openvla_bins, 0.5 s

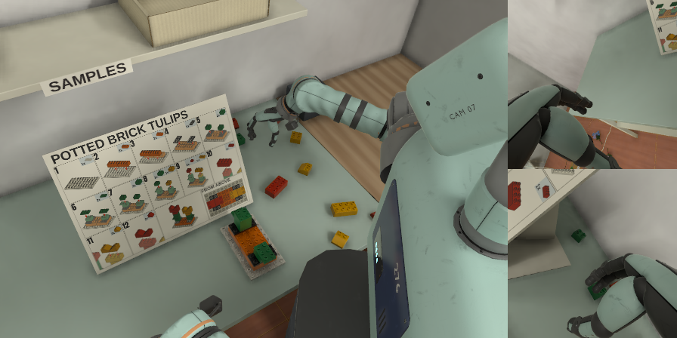R 23 -82 1101, -11 75 66, -87 -39 30, 44, tips 12 11 104, 20 68 105, 5 68 105. L -163 286 559, -4 66 75, 99 14 -8, 81, tips 13 10 103, 18 -89 104, 3 -90 105. Base. Camera 1630, 4 -66 -75

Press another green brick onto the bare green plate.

91 100 181 118 168 184 141 128 128 128 128 128 128 128 128 128 128 128 128 128 128 128 255 128 128 128 128 128 128 128 128 128 128 128 128
